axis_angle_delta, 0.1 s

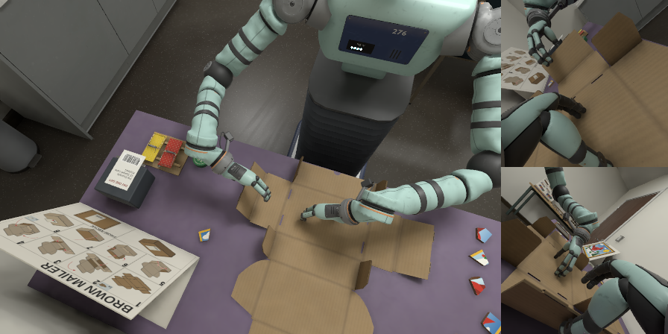R 525 -190 82, 13 40 -91, 26 87 42, 62, tips 12 1 104, 18 75 105, 3 76 105. L 519 -4 14, 1 -2 -100, -25 97 -2, 76, tips 13 5 105, 18 -84 105, 4 -83 105. Base. Camera 768 -76 850, -36 -19 -91, -34 94 -6

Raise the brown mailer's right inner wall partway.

right position: 0.0 2.7 2.0; rotation: 0.21 0.18 0.96 2.1; gripper: 4.8; thumb: 0.1 0.3 0.1; index: 0.0 0.0 0.0; middle: 0.0 0.0 0.0
left position: 0.0 0.1 -0.9; rotation: 0.78 0.63 0.06 0.9; gripper: 7.5; thumb: 0.2 -0.2 0.1; index: 0.0 0.0 0.0; middle: 0.0 -0.2 0.1
base: 0.0 0.0 0.0
